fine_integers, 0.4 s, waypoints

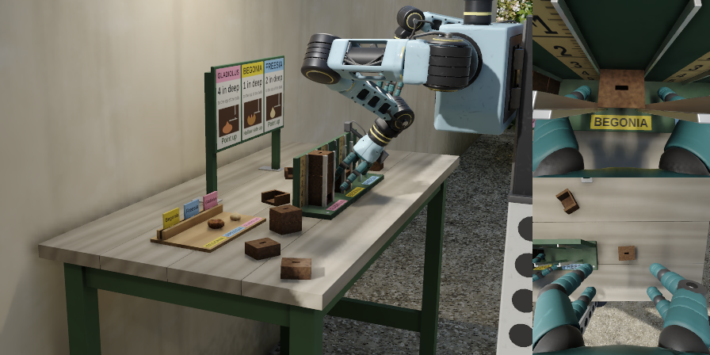R 351 -369 239, 26 0 -97, 0 -100 0, 74, tips 19 -45 131, 19 45 131, -19 45 131, -19 -45 131. L 367 -51 49, 58 1 -81, 1 -100 0, 86, tips 18 55 129, 19 -47 131, -19 -92 115, -19 92 115. Base. Camera -214 1718 498, 41 -88 -24, -91 -42 0
35128,-36928,23887,31119,16,4141,7433,1870,-4526,13098,1857,4526,13116,-1857,4549,13064,-1857,-4538,13133,36749,-5059,4880,-29867,-223,-9635,8645,1831,5524,12922,1857,-4741,13083,-1857,-9226,11487,-1857,9199,11530,0,0,0

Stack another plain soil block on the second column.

35101,-36952,23889,31111,17,4153,7444,1869,-4552,13099,1857,4530,13110,-1857,4557,13057,-1857,-4530,13140,36714,-5099,4919,-29881,-196,-9608,6993,1831,4324,13122,1857,-4341,13083,-1857,-9168,11453,-1857,9133,11574,3,-11,-1
